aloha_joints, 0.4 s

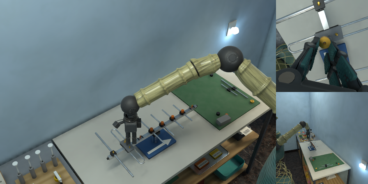R joints 122 -4 53 76 -46 -67 17, 772 219 996, 0 0 -100, 68 -73 1, 22. Torso joints 596. Base. Camera 51 966 2231, 50 -55 -67, -74 -67 0
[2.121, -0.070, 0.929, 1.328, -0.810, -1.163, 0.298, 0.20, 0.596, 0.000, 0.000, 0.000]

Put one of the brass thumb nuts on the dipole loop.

[2.107, -0.072, 0.900, 1.371, -0.822, -1.105, 0.318, 0.00, 0.596, 0.000, 0.000, 0.000]
